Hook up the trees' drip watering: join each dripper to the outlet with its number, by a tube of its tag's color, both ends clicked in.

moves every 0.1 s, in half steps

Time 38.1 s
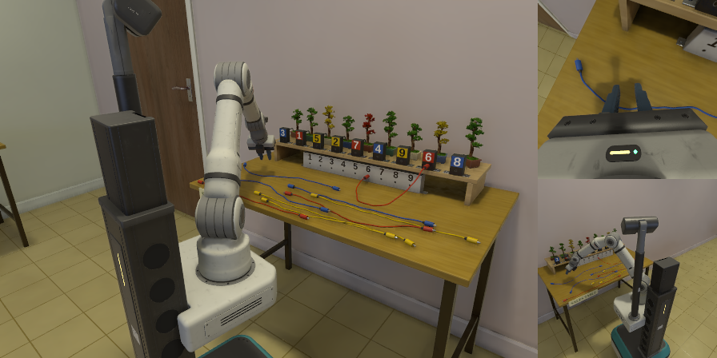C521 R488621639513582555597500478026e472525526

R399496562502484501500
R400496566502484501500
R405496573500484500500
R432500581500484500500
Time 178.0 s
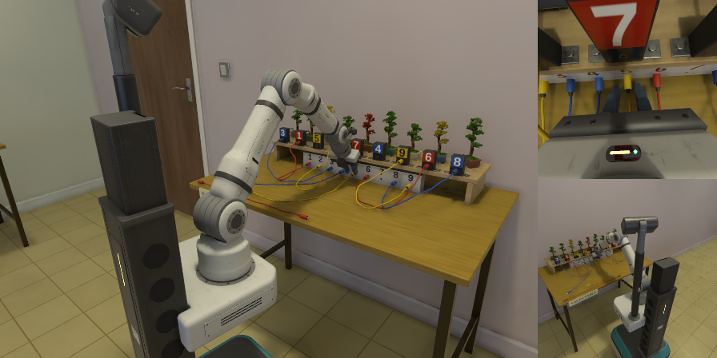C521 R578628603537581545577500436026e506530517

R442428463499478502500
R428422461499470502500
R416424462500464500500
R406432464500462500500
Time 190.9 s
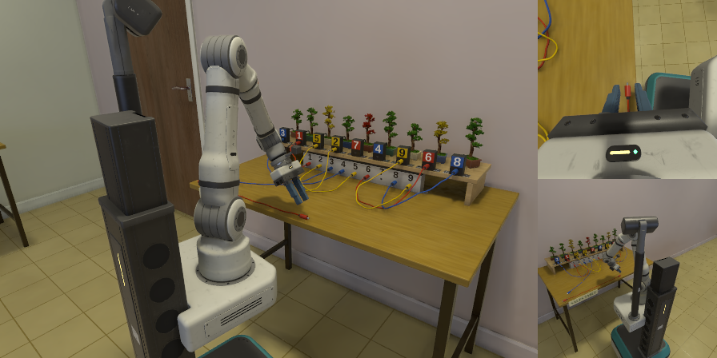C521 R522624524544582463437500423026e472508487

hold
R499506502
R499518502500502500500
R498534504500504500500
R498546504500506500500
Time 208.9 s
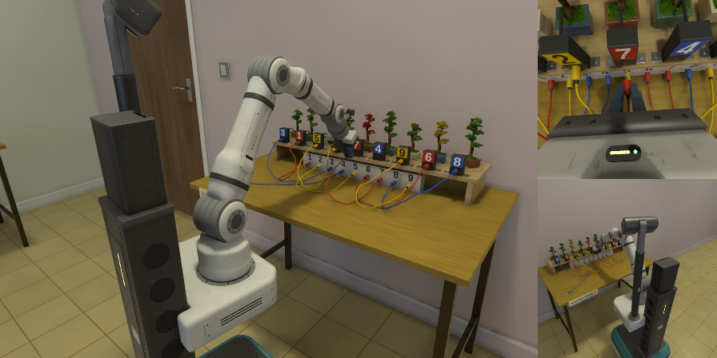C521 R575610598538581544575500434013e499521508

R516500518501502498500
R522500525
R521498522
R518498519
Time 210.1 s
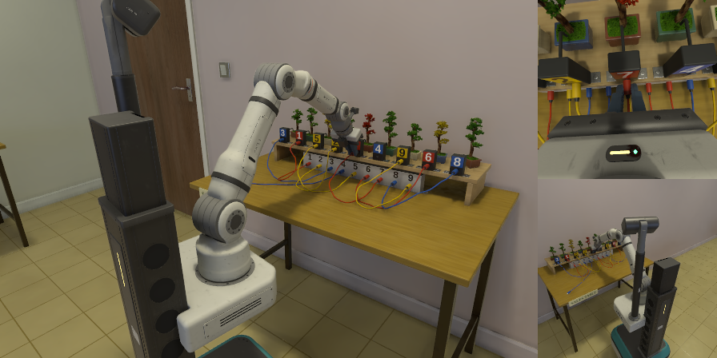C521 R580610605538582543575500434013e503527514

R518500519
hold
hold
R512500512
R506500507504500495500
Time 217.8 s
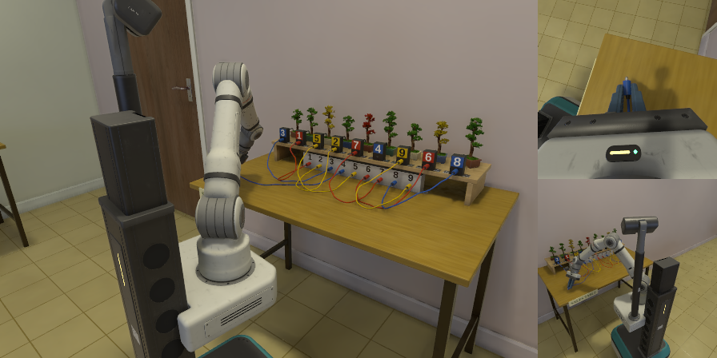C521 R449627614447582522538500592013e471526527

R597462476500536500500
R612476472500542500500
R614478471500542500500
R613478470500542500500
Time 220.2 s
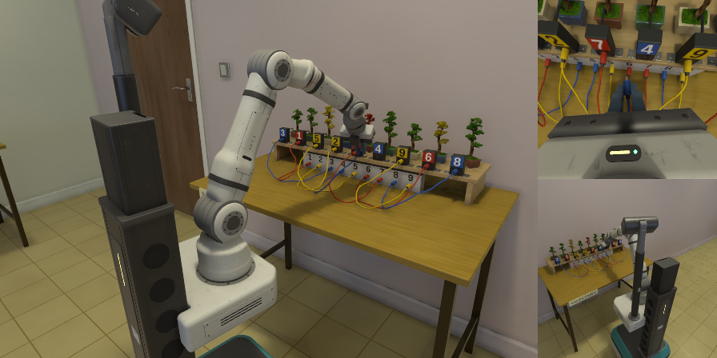C521 R585602581531581549585500447013e500517497

R571544504500534500500
R544546509501526498500
R522534510501516498500
R506518505
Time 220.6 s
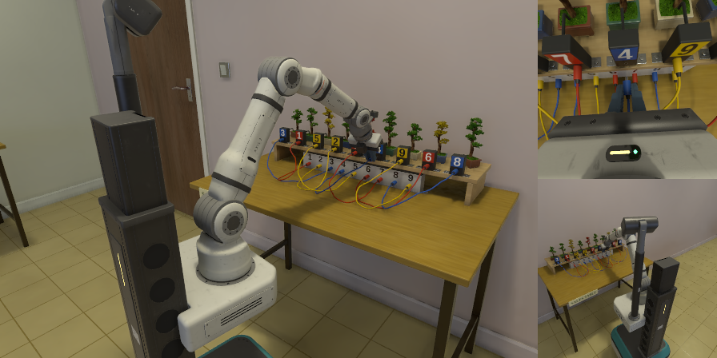C521 R593610583538581544575500434013e506522502

R501506503500502500500
R500500500
hold
hold
R507498508
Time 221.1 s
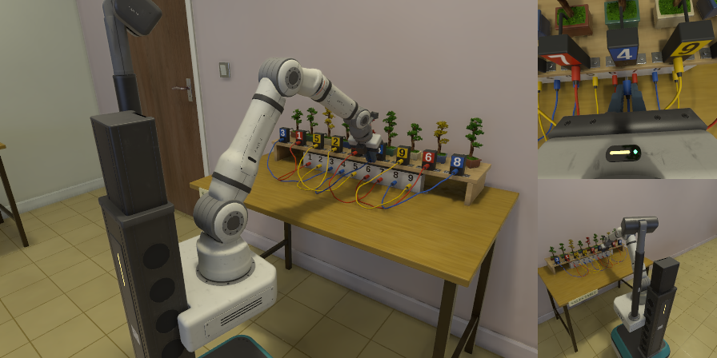C521 R593610583539581544575500434013e506522503

R514496517
R521498522
R521500522
R518498519
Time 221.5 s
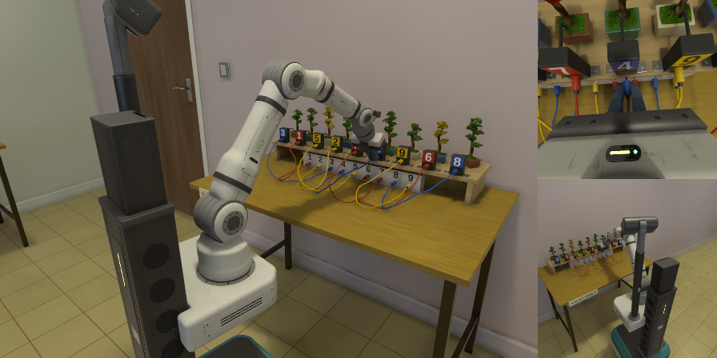C521 R597610587538581544575500434013e509525505

R513498515
R510498511
R513498515503500497500
R515498516
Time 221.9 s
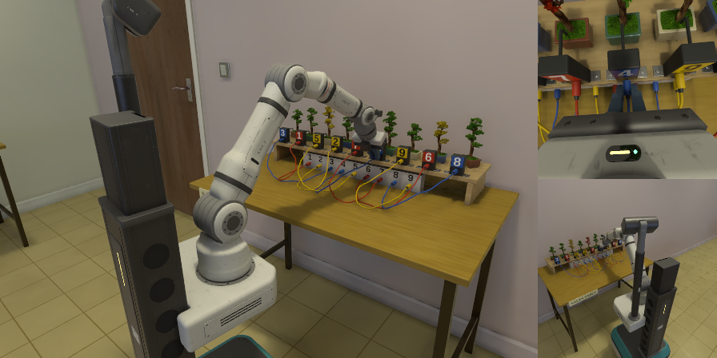C521 R598610589538582543575500434013e511527507

R516498518
R519498522
R519500522
R516498518505500494500
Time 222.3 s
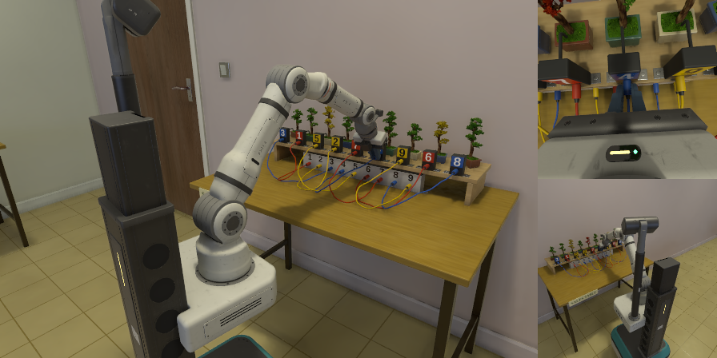C521 R599610589537582543575500434013e512528508

hold
hold
R512500512504500495500
R506500507503500497500
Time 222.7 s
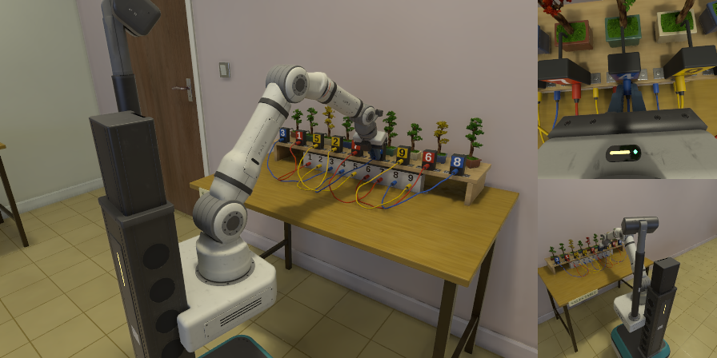C521 R599610589538582543575500434013e511528508

R501500503
R498500499
hold
R498500499500500500500
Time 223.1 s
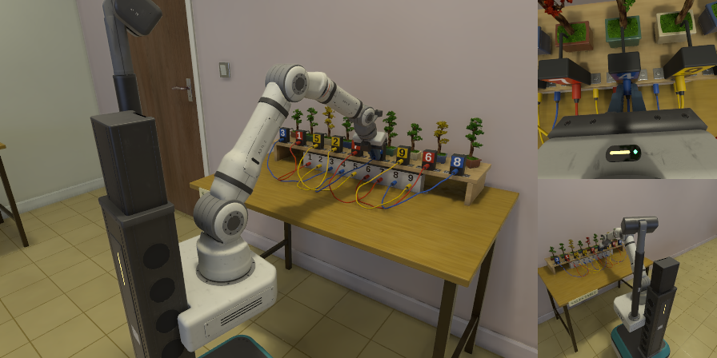C521 R599610589539581544575500434013e511527507

hold
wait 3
R498500499500500500513
hold
hold
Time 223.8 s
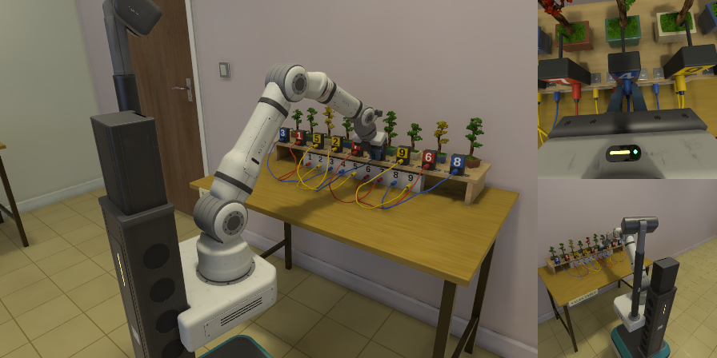C521 R598610589539581544575500434020e511527507

hold
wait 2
R501498498
R496490494
R491478487
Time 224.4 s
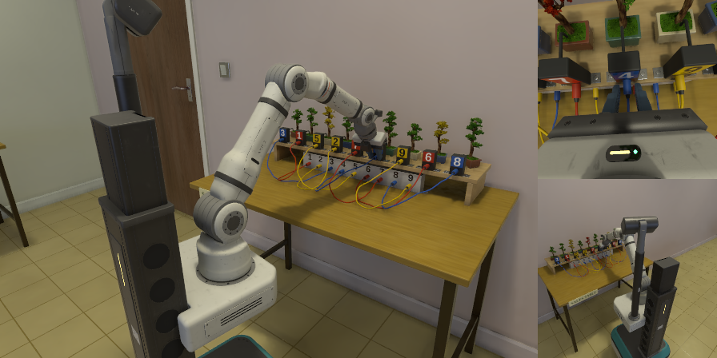C521 R598610589539581544575500434026e510526507

R482456477499500502500
R479440464
R482440439497500503500
R487450413494500504534
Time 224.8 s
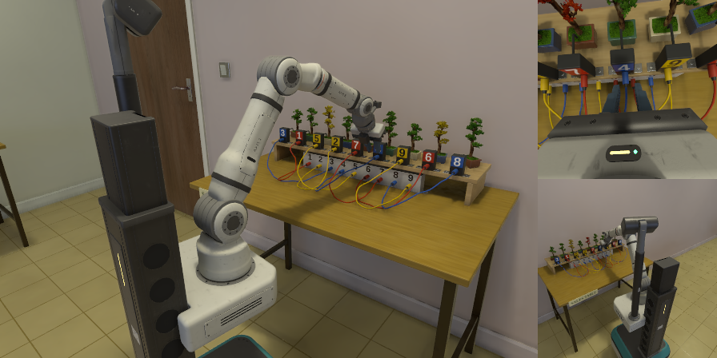C521 R595599582538582543575500434026e505521500

R491464395493500506500
R490472390495500506500
R489476388496500505500
R491478388494500504500
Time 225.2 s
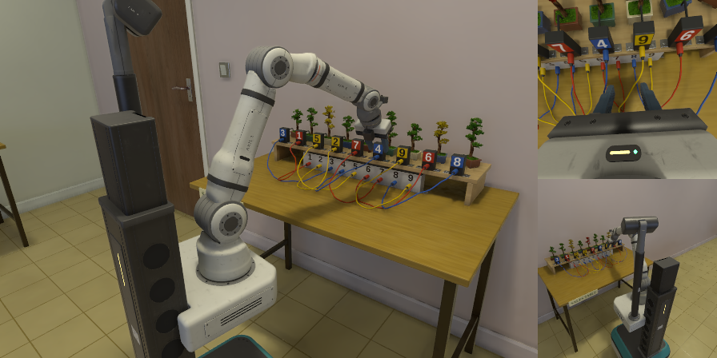C521 R593593560535585540575500434051e498514489

R489478388493500506500
R491480388493500506500
R491480388493500506500
R489480388493500506500
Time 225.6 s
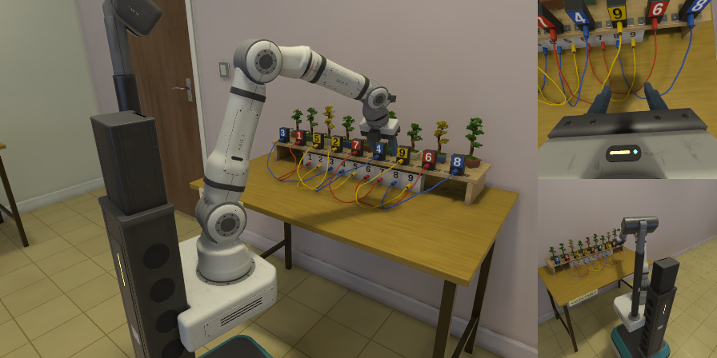C521 R591589538532587537575500434060e491510479

R491480388493500506500
R491480388496500505500
R492482397496500505500
R492488411494500504500
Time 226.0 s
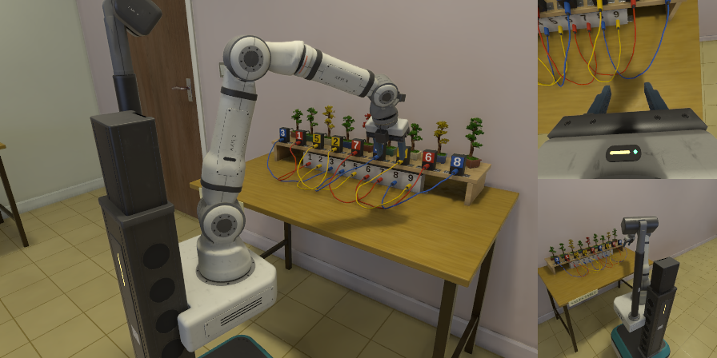C521 R589585515529589534575500434060e485508472

R494504445
R497518477497500503500
R500518496
hold
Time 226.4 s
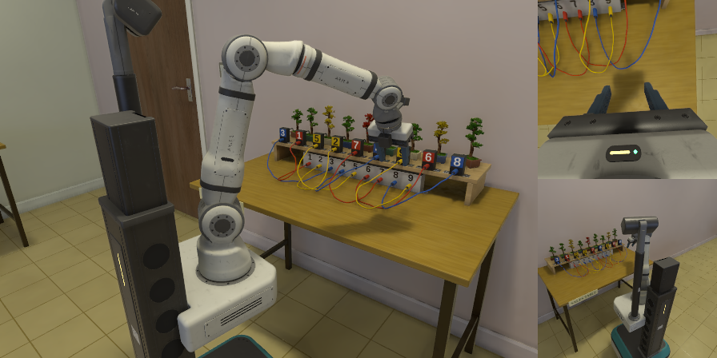C521 R589587508527591532575500434060e485508471

hold
hold
hold
hold
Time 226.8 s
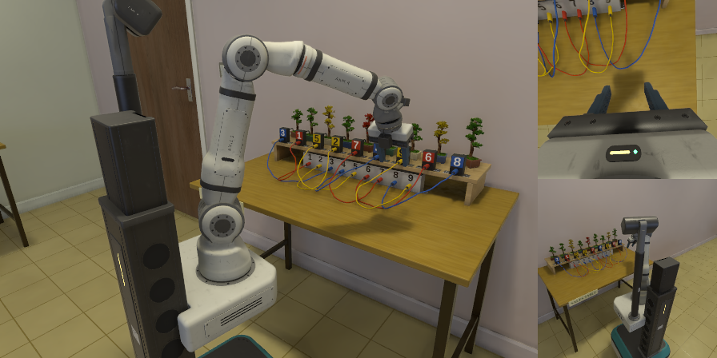C521 R589587508528591532575500434060e485508471

hold
hold
hold
hold
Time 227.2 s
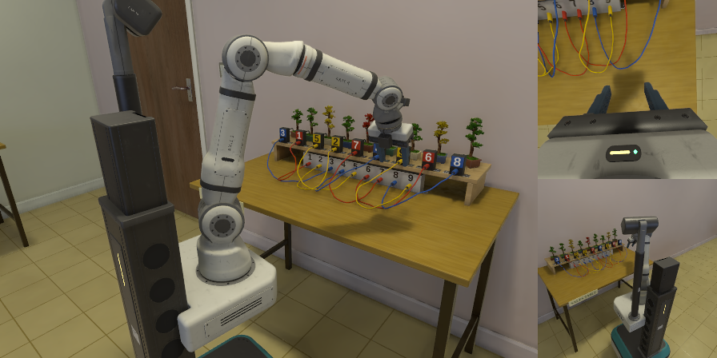C521 R589587508528591532575500434060e485508471

done
